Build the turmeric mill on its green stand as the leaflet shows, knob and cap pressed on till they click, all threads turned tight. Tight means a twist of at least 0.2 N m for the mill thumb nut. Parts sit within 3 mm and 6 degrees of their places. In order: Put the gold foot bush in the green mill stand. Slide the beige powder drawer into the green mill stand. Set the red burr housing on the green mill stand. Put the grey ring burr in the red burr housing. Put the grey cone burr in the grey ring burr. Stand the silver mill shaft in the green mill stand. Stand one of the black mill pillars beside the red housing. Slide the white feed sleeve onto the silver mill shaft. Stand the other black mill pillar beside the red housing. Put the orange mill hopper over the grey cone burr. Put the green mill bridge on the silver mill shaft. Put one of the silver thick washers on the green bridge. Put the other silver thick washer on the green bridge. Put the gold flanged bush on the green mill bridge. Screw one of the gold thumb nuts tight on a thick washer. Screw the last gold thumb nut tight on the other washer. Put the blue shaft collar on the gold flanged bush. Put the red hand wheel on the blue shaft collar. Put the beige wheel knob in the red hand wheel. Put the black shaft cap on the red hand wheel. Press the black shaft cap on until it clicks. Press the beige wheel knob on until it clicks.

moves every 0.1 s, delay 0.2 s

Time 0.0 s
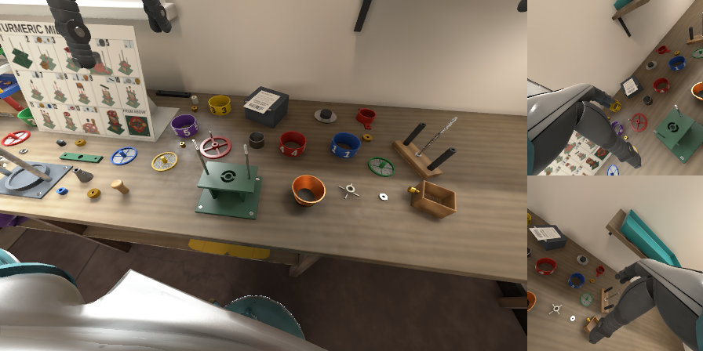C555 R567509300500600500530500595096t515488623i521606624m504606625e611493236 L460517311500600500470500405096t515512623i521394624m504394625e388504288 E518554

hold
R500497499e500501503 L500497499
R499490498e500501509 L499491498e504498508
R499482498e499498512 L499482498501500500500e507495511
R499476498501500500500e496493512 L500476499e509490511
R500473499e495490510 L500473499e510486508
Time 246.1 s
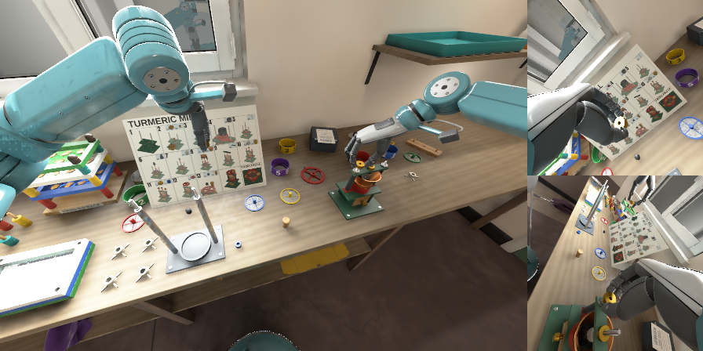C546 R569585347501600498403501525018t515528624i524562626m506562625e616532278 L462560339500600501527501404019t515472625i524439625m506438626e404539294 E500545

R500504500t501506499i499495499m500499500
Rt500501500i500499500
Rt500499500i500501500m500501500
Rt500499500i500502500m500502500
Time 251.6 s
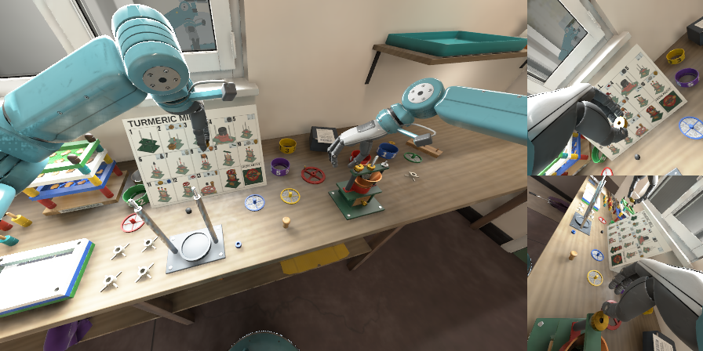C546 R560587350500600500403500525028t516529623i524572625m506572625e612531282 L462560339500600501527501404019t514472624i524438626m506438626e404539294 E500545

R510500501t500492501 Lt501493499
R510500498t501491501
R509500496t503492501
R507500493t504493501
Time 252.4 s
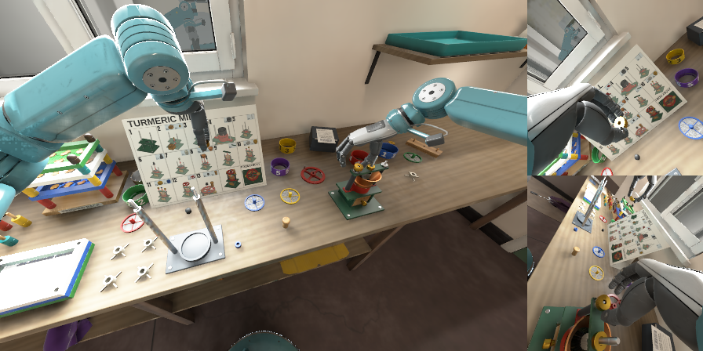C546 R566587349500600500403500525041t512516624i524572625m506572625e614532280 L462560339500600501527501404019t515472625i524438626m506438626e404539294 E500545

R494499492t504505500
R492500495t503507500
R491500498t501507499
R490500500t500508499
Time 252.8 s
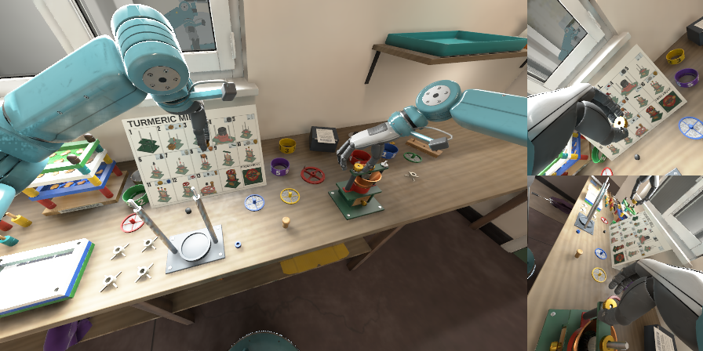C546 R565587346500600500403500525042t517515625i524572625m506572625e616532277 L462560339500600501527501404019t515472625i524438626m506438626e404539294 E500545

R490500502t499509499
R490500505t497510499
R492500508t496509499e492496508
R495500511t494507499
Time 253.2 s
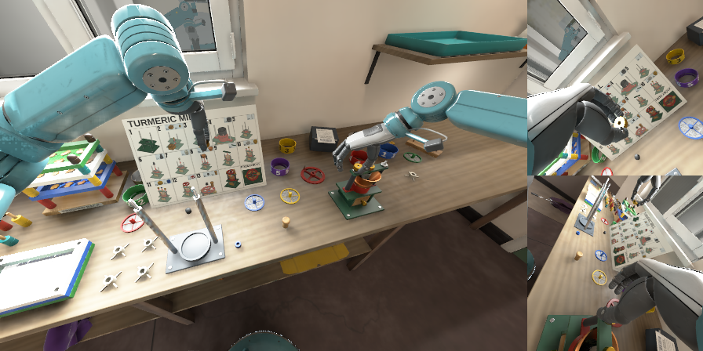C546 R562587345500600500403500525040t520517625i524572625m506572625e615532278 L462560339500600501527501404019t515472625i524438626m506438626e404539294 E500545

R499500512t493504499
R502501511t493500499
R505501510t494497500
R507501507t495495500
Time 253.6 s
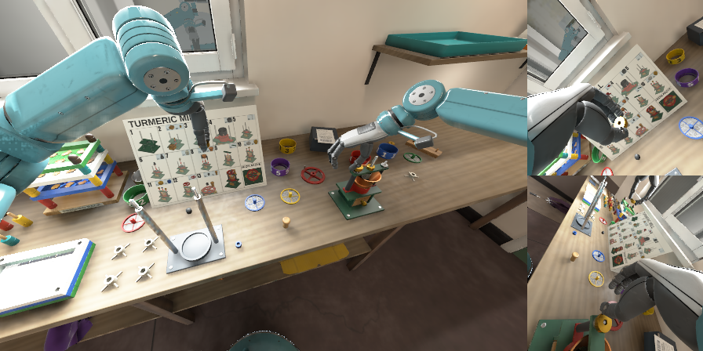C546 R560587348500600500403500525029t518528624i524572625m506572625e613531281 L462560339500600501527501404019t515472625i524438626m506438626e404539294 E500545

R508500505t497494501
R509500503t499492501
R510501500t500491501
R509500497t502493501
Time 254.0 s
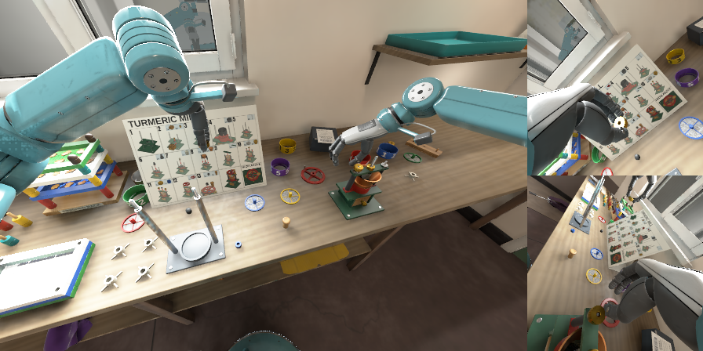C546 R562587352500600500403500525031t511527623i524572625m506572625e611532283 L462560339500600501527501404019t515472625i524438626m506438626e404539294 E500545

R508500495t503494501
R506500493t504495501
R504500491t506497501
R501500490t506498501
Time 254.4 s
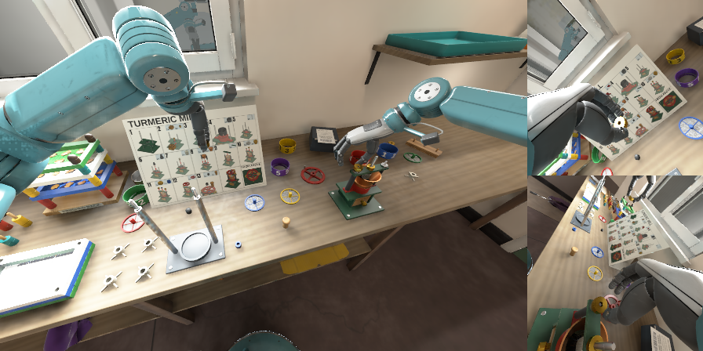C546 R565587351500600500403500525037t510521624i524572625m506572625e612533281 L462560339500600501527501404019t515472625i524438626m506438626e404539294 E500545

R498500490t507500501
R495500491t506502500
R493500492t505505500
R492499495t502506499
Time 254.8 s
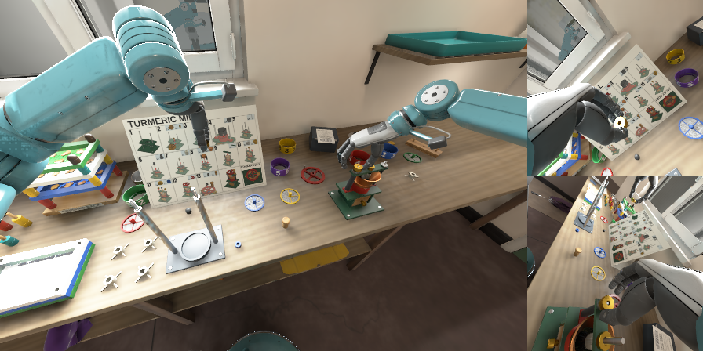C546 R566587347500600500403500525042t514515625i524572625m506572625e615533278 L462560339500600501527501404019t515472625i524438626m506438626e404539294 E500545

R490499498t501507499
R490499501t499507499
R491500504t498507499
R492500506t496507499
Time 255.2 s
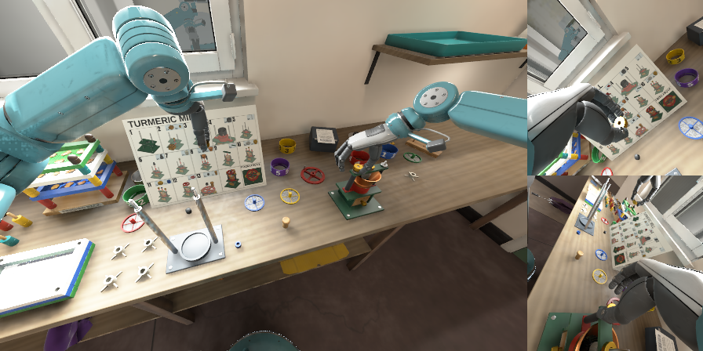C546 R563587345500600500403500525040t519518625i524572625m506572625e616532278 L462560339500600501527501404019t515472625i524438626m506438626e404539294 E500545

R493500509t495507499e492496508
R496500511t493506499
R499500511t492503500
R501501507t492500500
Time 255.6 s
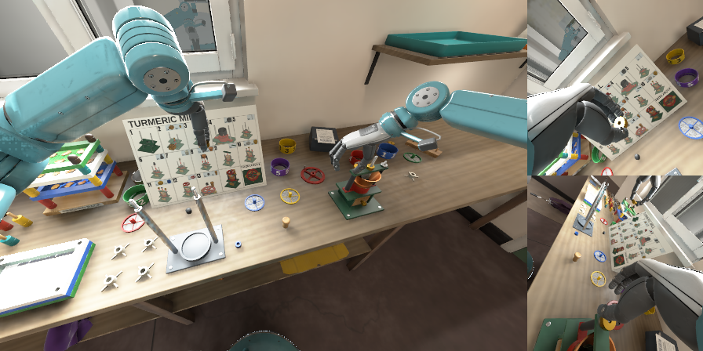C546 R560587347500600500403500525033t521524624i524572625m506572625e613531281 L462560339500600501527501404019t515472625i524438626m506438626e404539294 E500545

Rt493497500
Rt495495501
Rt497494501
Rt499493501
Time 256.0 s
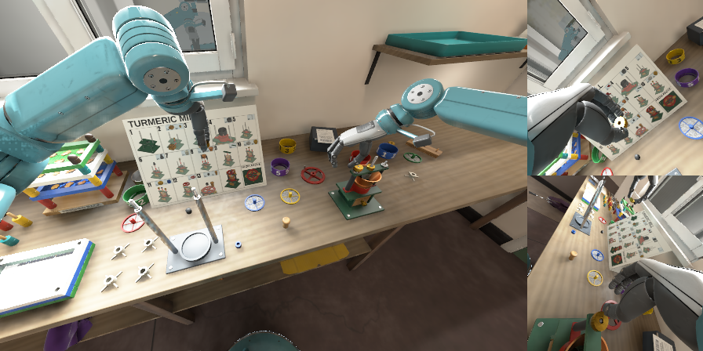C546 R560587349500600500403500525029t513528623i524572625m506572625e612532282 L462560339500600501527501404019t515472625i524438626m506438626e404539294 E500545

R502501502t500492501
R504501505t501491501
R507501506t501491501
R510501505t501490501
R511501503t501489501
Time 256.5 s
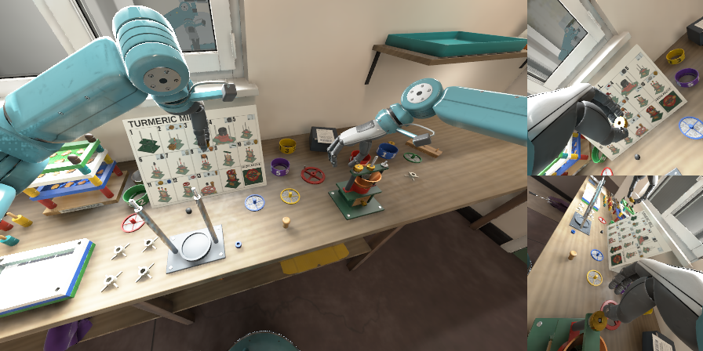C546 R560587350500600500403500525032t513526624i524572625m506572625e611532282 L462560339500600501527501404019t515472625i524438626m506438626e404539294 E500545

R512501501t502488501
R511501497t503489501
R510501495t504491501
R507500493t505495500
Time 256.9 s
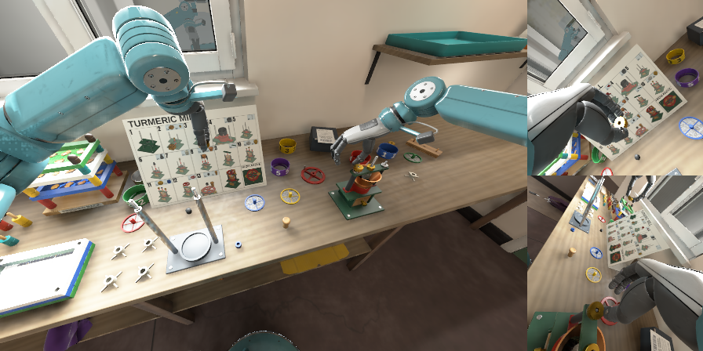C546 R563587352500600500403500525036t512522624i524572625m506572625e611532282 L462561339500600501527501404019t515472625i524438626m506438626e404539293 E500545

R504500491t505499500
R501500491t501505500
R499500491t500507500
R497500492t499509499
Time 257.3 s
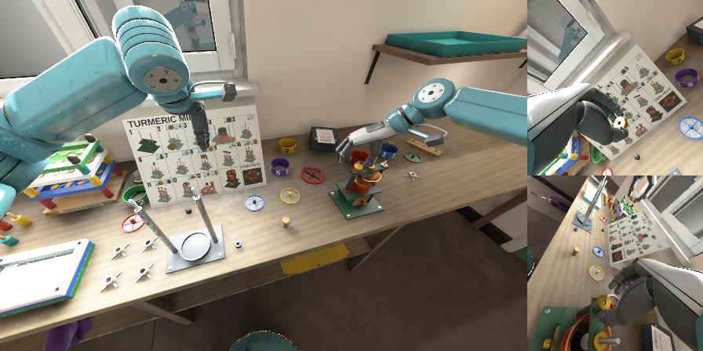C546 R566587349500600500403500525044t516513625i524572625m506572625e614533280 L462560339500600501527501404019t515472625i524438626m506438626e404539294 E500545

R494499493t499508499
R492499495t500509499
R489499497t501510499
R488499500t501511499 Lt499493498
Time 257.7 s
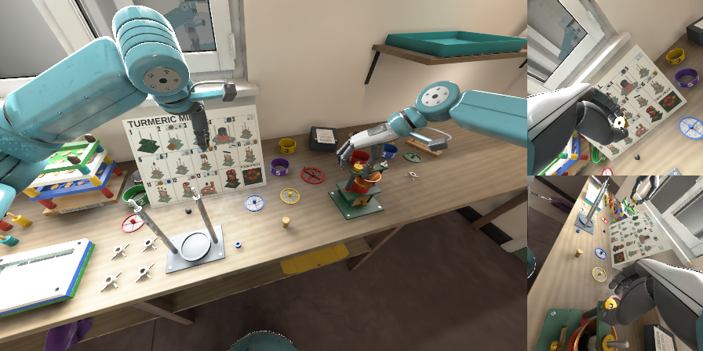C546 R565588346500600500403500525042t514516625i524572625m506572625e616533278 L462560339500600501527501404019t515472625i524438626m506438626e404539294 E500545

R488499503t500513499
R490499507t498513498
R492500509t496511498
R496500511t494506498e492497508
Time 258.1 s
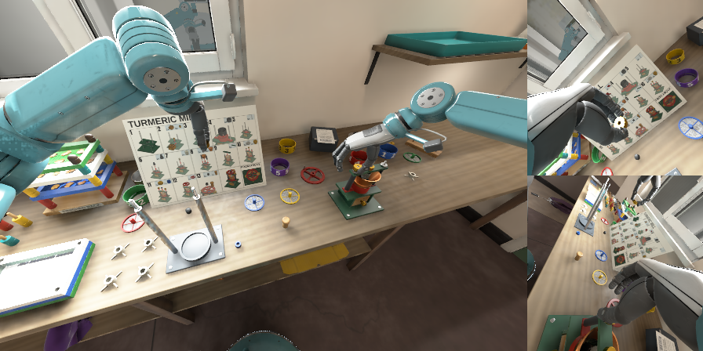C546 R562587345500600500403500525039t519519625i524572625m506572625e615532278 L462560339500600501527501404019t514472625i524438626m506438626e404539294 E500545

R499501511t494501499
R501500510t496498500
R503500508t498496501
R506500506t499494501
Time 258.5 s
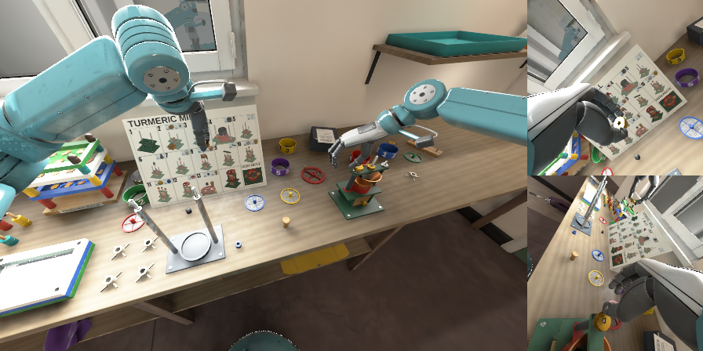C546 R560587349500600500403500525028t515530623i524572625m506572625e612531281 L462560339500600501527501404019t514472624i524438626m506438626e404539294 E500545

R508500505t501494501
R509500503t502493501
R510501500t502492502
R510501496t502491502
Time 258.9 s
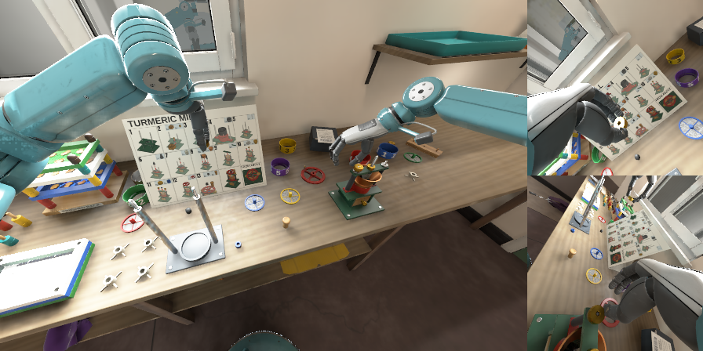C546 R562587352500600500403500525030t513527623i524572625m506572625e611532283 L462560339500600501527501404019t514472624i524438626m506438626e404539294 E500545

R510501494t503490502
R507501492t504491501
R504500490t506493501
R501500489t506497500 Lt501493498
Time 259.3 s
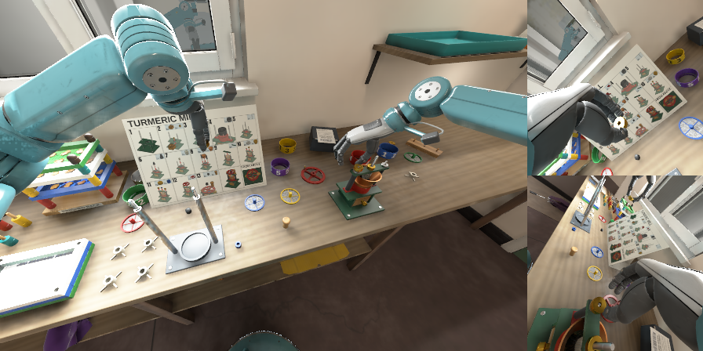C546 R565587351500600500403500525035t512522624i524572625m506572625e612532281 L462560339500600501527501404019t514472624i524438626m506438626e404539293 E500545

R498500490t506500500
R496500492t503503500
R494500493t501504500
R492500495t501506500
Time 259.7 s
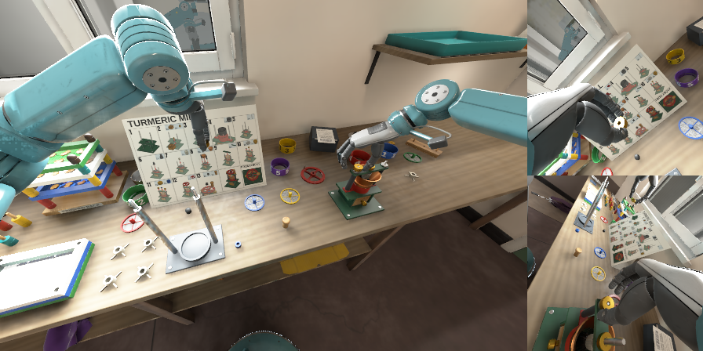C546 R566587347500600500403500525043t517515625i524572625m506572625e615533278 L462560339500600501527501404019t515472624i524438626m506438626e404539294 E500545

R491499497t499506499
R490499500t498507499
R489500503t498508499e494495506
R490500507t497509499e492496508
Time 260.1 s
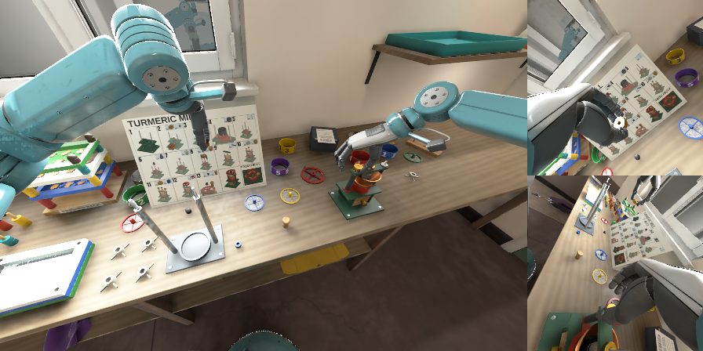C546 R563587345500600500403500525042t519516625i524572625m506572625e616532277 L462560339500600501527501404019t515472624i524438626m506438626e404539294 E500545

R493499510t495509499
R496500511
R500501511t492503499
R503501511t493500499
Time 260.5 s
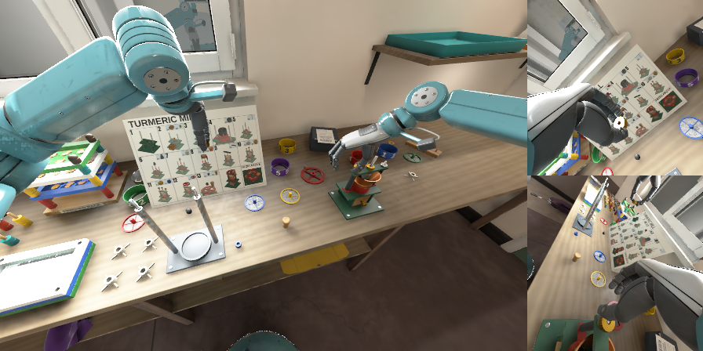C546 R560587347500600500403500525034t520523624i524572625m506572625e614532280 L462560339500600501527501404019t515472624i524438626m506438626e404539294 E500545

R505500509t496497500
R507500507t498496500
R509500505t499495501
R510500502t502496501
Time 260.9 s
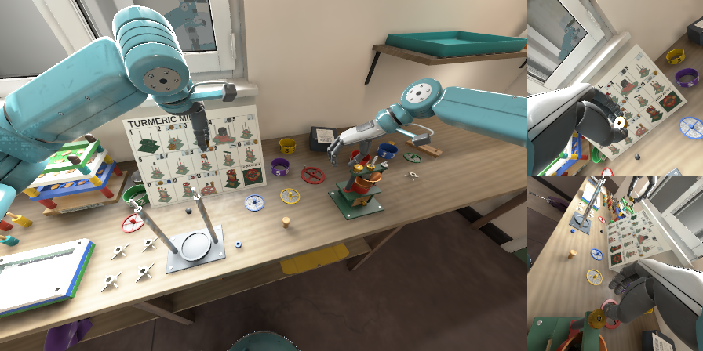C546 R560587351500600500403500525030t513527623i524572625m506572625e611532283 L462561339500600501527501404019t515472624i524438626m506438626e404539294 E500545

R510500499t503496501
R510500496t504496501
R509500494t504497501
R506500491
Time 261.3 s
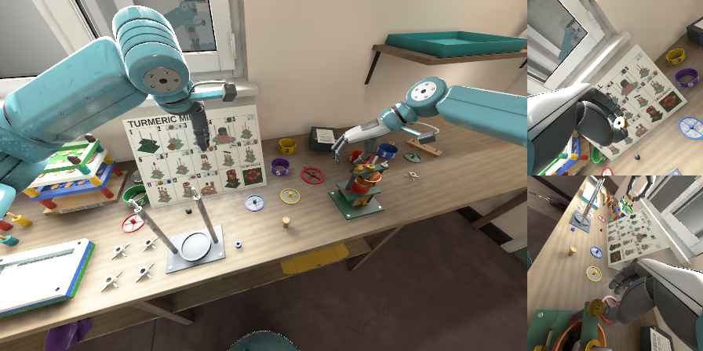C546 R564587352500600500403500525034t512523624i524572625m506572625e611533282 L462561339500600501527501404019t515472624i524438626m506438626e404539294 E500545

R504500489t505498500
R500500488t505499500
R497500489t506500500
R494500491t504502500
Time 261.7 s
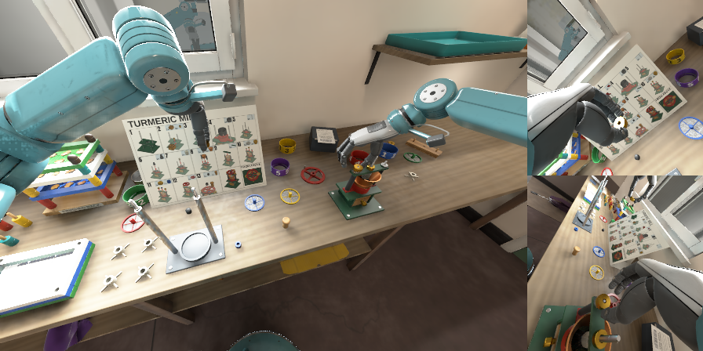C546 R567587349500600500403500525038t513519625i524572625m506572625e614533279 L462561339500600501527501404019t515472624i524438626m506438626e404539294 E500545

R492500493t502503500
R489500495t500504500e500494499
R489499498t499504499e498496502
R489499502t498504499e496498504
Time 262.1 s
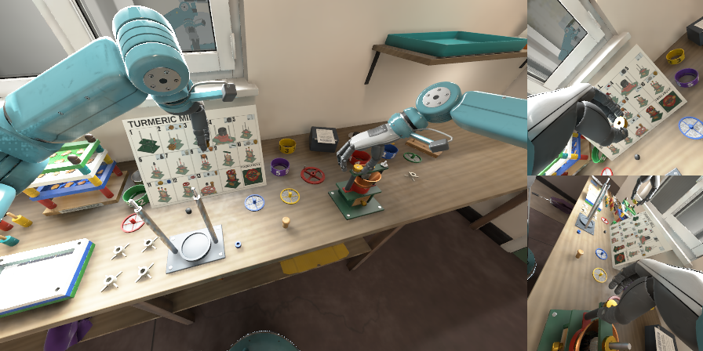C546 R565588345500600500403500525039t518518625i524572625m506572625e616533277 L462560339500600501527501404019t515472624i524438626m506438626e404539294 E500545

R489500505t497505499
R492500508
R494500510t496503500 L500500500
R497500512t495502500
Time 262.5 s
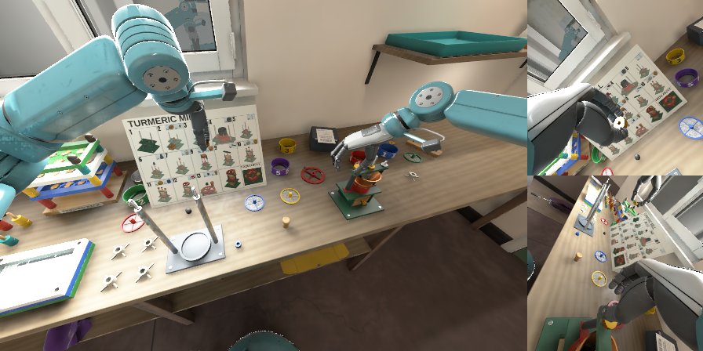C546 R561587345500600500403500525036t519521624i524572625m506572625e615531278 L462560339500600501527501404019t515472624i524438626m506438626e404539294 E500545

R501501512t494500500
R504501511t495498500
R507500509
R509500507t497496500
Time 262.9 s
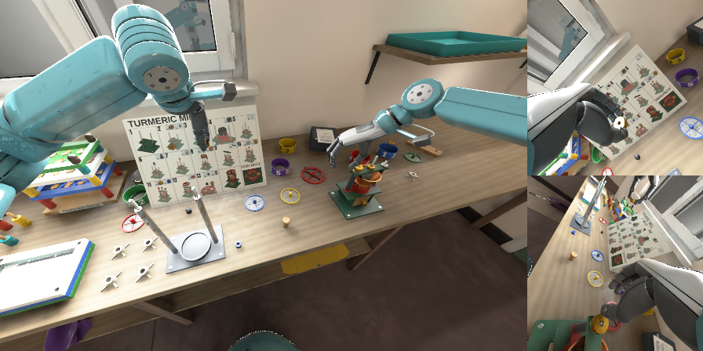C546 R559587350500600500403500525032t515525624i524572625m506572625e611532282 L462560339500600501527501404019t515472624i524438626m506438626e404539294 E500545

R510500504t500497500
R511501501t502498500
R512501498t503498501
R510500495
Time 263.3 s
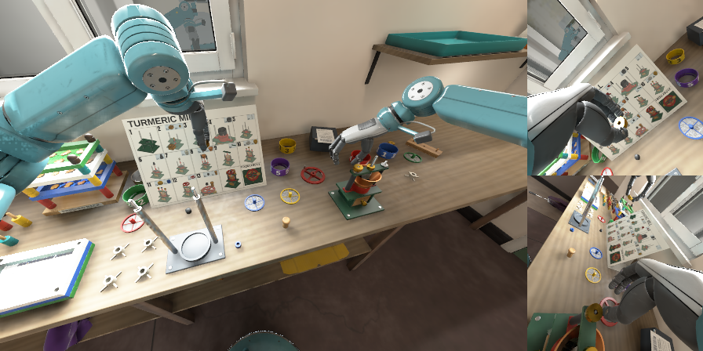C546 R562587352500600500403500525035t512523624i524572625m506572625e610533283 L462560339500600501527501404019t515472624i524438626m506438626e404539294 E500545

R508499492t503498501
R505500490
R503500488
R503500489t504499500e507496492
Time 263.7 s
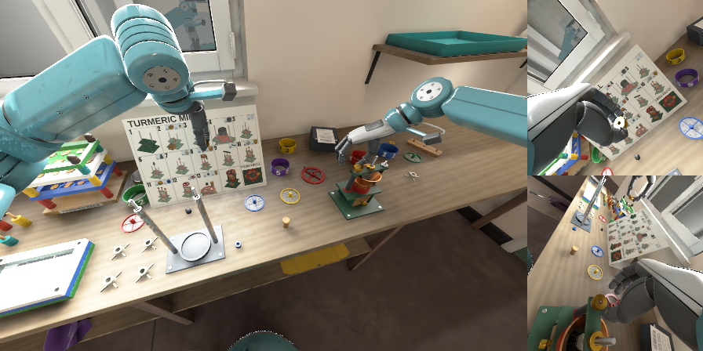C546 R566587351500600500403500525035t513522624i524572625m506572625e613533281 L462560339500600501527501404019t515472624i524438626m506438626e404539293 E500545

R506500493t505501500
R506499497t502502500
R504500499t499501500
hold
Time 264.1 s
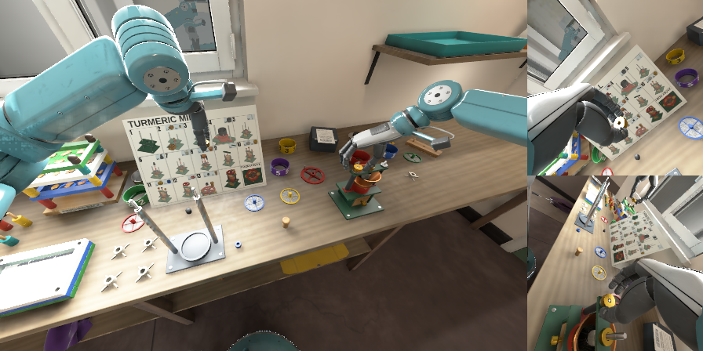C546 R568587347500600500403500525038t516520625i524572625m506572625e616533278 L462560339500600501527501404019t515472624i524438626m506438626e404539294 E500545

hold
hold
Rt499506500i500496500m500495500
hold
Rt500506500i500496500m500495500
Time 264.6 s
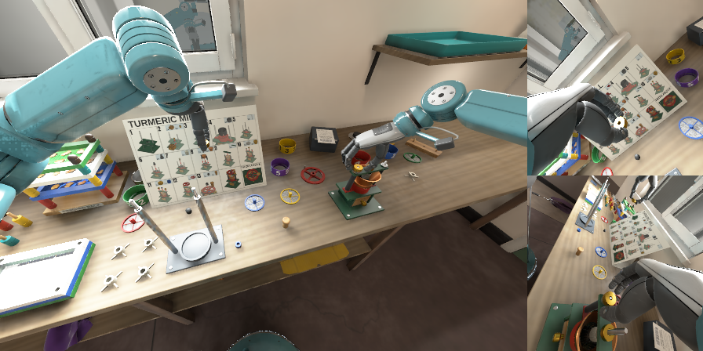C546 R569587347500600500403500525037t516521625i524572625m506572625e616533277 L462560339500600501527501404019t515472624i524438626m506438626e404539294 E500545

Rt500506500i500496500m500495500
Rt500505500i500496500m500495500
Rt500501500i500496500m500495500
Ri500495500m500494500
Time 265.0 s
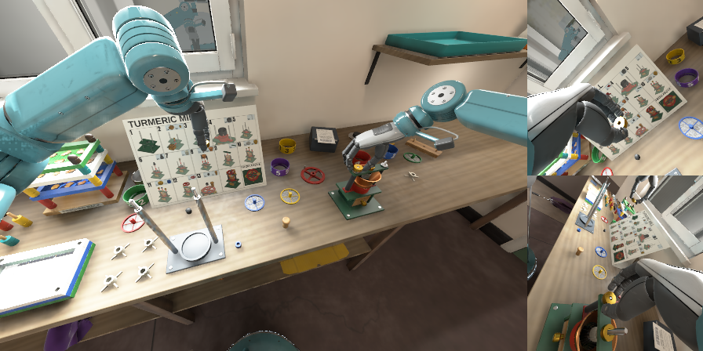C546 R569587347500600500403500525025t515527625i524568625m506567625e616533277 L462560339500600501527501404019t515472624i524438626m506438626e404539294 E500545

Ri500495500m500494500
Ri500495500m500500499
Rt501515496i499496498m500495497
Rt502527491i498491497m499490495
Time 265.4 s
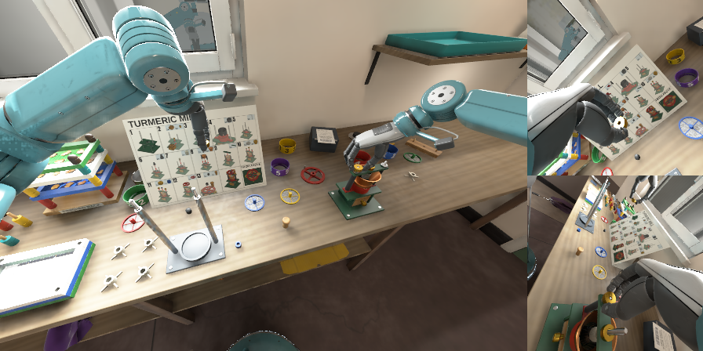C546 R569587347500600500403500525020t515527625i524563625m506561626e616533277 L462560339500600501527501404019t515472624i524438626m506438626e404539294 E500545

Rt503531488i497489495m499487494
Rt502524492i498490497m499490496
hold
R499500500500505500500t503526491i498488496m500488495
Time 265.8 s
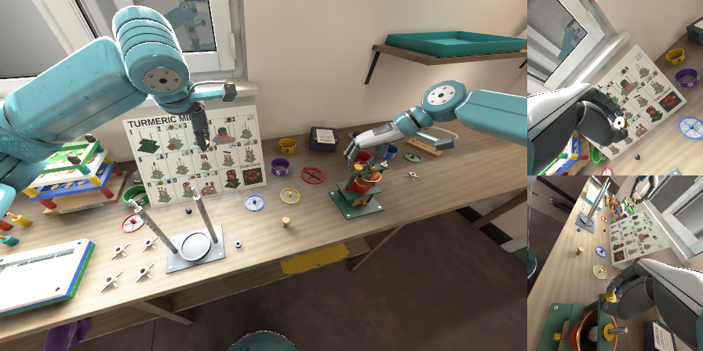C546 R569588347500600500403500525016t515530624i524562625m506560625e616533277 L462560339500600501527501404019t515472624i524438626m506438626e404539294 E500545

R499500500500515500500t503529488i498487495m500487494
R500500500500522500500t504532486i497486494m500486493
R500500500500524500500
R499499500500524500500t503525490i497490496m499489495
